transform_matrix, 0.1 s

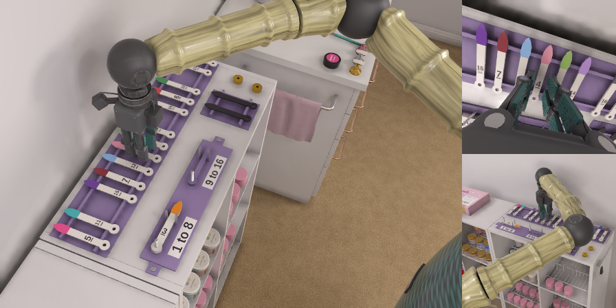R 787 101 39, 0 0 -100, 32 -95 0, 24. Camera 289 515 862, 33 -51 -79, -77 -63 9
matrix: 0.949 0.316 -0.004 0.787 0.316 -0.949 0.001 0.101 -0.003 -0.002 -1.000 0.039; gripper: 0.024

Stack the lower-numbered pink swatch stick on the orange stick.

matrix: 0.947 0.322 -0.005 0.787 0.322 -0.947 0.001 0.102 -0.004 -0.002 -1.000 0.030
